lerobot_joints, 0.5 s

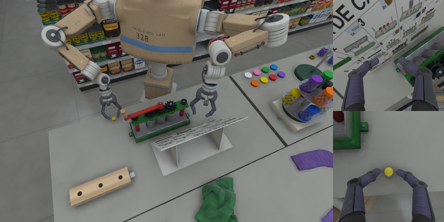R joints 85 34 -128 110 -27 -35 -149, 401 -183 32, 41 23 -88, 50 -87 0, 36, tips 0 -26 146, 0 26 147. L joints 126 45 -125 126 -66 0 -104, 384 304 226, 26 0 -97, 0 -100 0, 45, tips 0 31 146, 0 -30 147. Torso joints 596. Base. Camera 868 214 944, -54 -9 -84, -22 98 3
{"right_j1.pos": 84.8, "right_j2.pos": 33.8, "right_j3.pos": -128.1, "right_j4.pos": 110.5, "right_j5.pos": -26.9, "right_j6.pos": -34.8, "right_j7.pos": -149.2, "right_grip.pos": 28, "right_thumb_x.pos": 0.0, "right_thumb_y.pos": -26.4, "right_thumb_z.pos": 146.3, "right_index_x.pos": 0.0, "right_index_y.pos": 25.8, "right_index_z.pos": 146.5, "left_j1.pos": 125.7, "left_j2.pos": 45.5, "left_j3.pos": -124.9, "left_j4.pos": 125.9, "left_j5.pos": -65.5, "left_j6.pos": -0.2, "left_j7.pos": -103.6, "left_grip.pos": 36, "left_thumb_x.pos": 0.0, "left_thumb_y.pos": 31.1, "left_thumb_z.pos": 146.3, "left_index_x.pos": 0.0, "left_index_y.pos": -30.3, "left_index_z.pos": 147.0, "t1.pos": 595.9, "forward.pos": 0.0, "left.pos": 0.0, "turn_left.pos": 0.0}

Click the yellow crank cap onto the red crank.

{"right_j1.pos": 82.2, "right_j2.pos": 33.2, "right_j3.pos": -128.7, "right_j4.pos": 107.9, "right_j5.pos": -23.9, "right_j6.pos": -35.0, "right_j7.pos": -151.9, "right_grip.pos": 27, "right_thumb_x.pos": 0.0, "right_thumb_y.pos": -23.6, "right_thumb_z.pos": 146.3, "right_index_x.pos": 0.0, "right_index_y.pos": 23.5, "right_index_z.pos": 146.5, "left_j1.pos": 125.7, "left_j2.pos": 45.5, "left_j3.pos": -124.9, "left_j4.pos": 125.9, "left_j5.pos": -65.5, "left_j6.pos": -0.2, "left_j7.pos": -103.6, "left_grip.pos": 35, "left_thumb_x.pos": 0.0, "left_thumb_y.pos": 31.1, "left_thumb_z.pos": 146.5, "left_index_x.pos": 0.0, "left_index_y.pos": -30.4, "left_index_z.pos": 146.9, "t1.pos": 596.0, "forward.pos": 0.0, "left.pos": 0.0, "turn_left.pos": 0.0}
